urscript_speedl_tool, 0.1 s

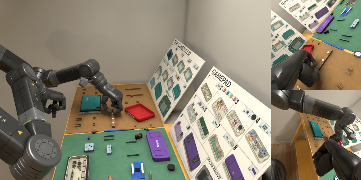R -322 471 827, 0 100 0, 58 0 81, 0, tips 21 44 80, 17 47 124, 6 43 74, -10 40 66, -22 38 60. L -100 524 928, 0 100 0, -96 0 27, 0, tips 18 -35 107, 19 -53 109, 7 -45 63, -11 -43 56, -22 -42 51. Base. Camera 538, 0 41 91, 100 1 0

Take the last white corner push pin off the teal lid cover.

speedl(in_tool([0.000, 0.000, 0.000, 0.00, 0.00, 0.00]), a=5) # right
rq_move(255) # right
set_thumb([0.000, 0.000, 0.000]) # right
set_index([0.000, 0.000, 0.000]) # right
set_middle([0.000, 0.000, 0.000]) # right
set_ring([0.000, 0.000, 0.000]) # right
set_little([0.000, 0.000, 0.000]) # right
speedl(in_tool([0.000, 0.000, 0.000, 0.00, 0.00, 0.00]), a=5) # left
rq_move(255) # left
set_thumb([0.000, 0.000, 0.000]) # left
set_index([0.000, 0.000, 0.000]) # left
set_middle([0.000, 0.000, 0.000]) # left
set_ring([0.000, 0.000, 0.000]) # left
set_little([0.000, 0.000, 0.000]) # left
set_base([0.000, 0.000, 0.00])
